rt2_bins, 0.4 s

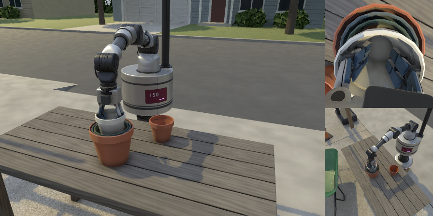R 588 -377 163, 3 -2 -100, -56 -83 0, 59. Camera 1500 -553 626, -84 37 -39, 40 92 0

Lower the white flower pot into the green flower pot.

0 128 128 95 128 130 128 47
